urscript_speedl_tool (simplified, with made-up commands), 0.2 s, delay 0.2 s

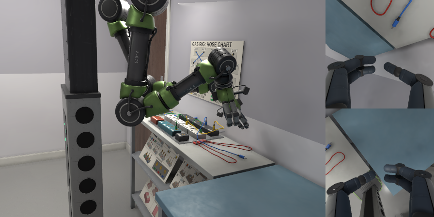R 255 271 859, 24 94 -23, -9 -21 -97, 16, tips 0 -17 130, 12 16 131, -12 16 130. L 381 340 1058, 42 70 -58, 54 32 78, 16, tips 0 17 129, 12 -16 131, -12 -16 131. Base. Camera 1334, 1 24 97, 100 -3 0

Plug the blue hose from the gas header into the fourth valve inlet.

right: speedl(in_tool([0.000, 0.000, 0.000, 0.00, 0.00, 0.00]), a=5)
right: rq_move(223)
right: set_thumb([0.000, 0.000, 0.000])
right: set_index([0.000, 0.000, 0.000])
right: set_middle([0.000, 0.000, 0.000])
left: speedl(in_tool([0.110, 0.050, 0.126, -0.04, 0.00, 0.00]), a=5)
left: rq_move(222)
left: set_thumb([0.000, 0.000, 0.000])
left: set_index([0.000, 0.000, 0.000])
left: set_middle([0.000, 0.000, 0.000])
set_base([0.000, 0.000, 0.00])
